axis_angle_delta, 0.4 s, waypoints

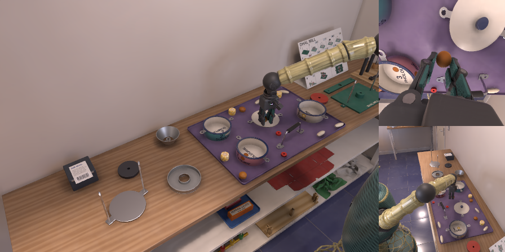R 728 -138 103, 0 -1 -100, -47 -88 1, 32. Base. Camera 134 975 1087, 55 -53 -65, -71 -71 -3

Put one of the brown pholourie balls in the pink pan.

position: -2.2 16.3 -0.4; rotation: 0.44 0.43 0.79 0.6; gripper: 3.2
base: 0.0 0.0 0.0
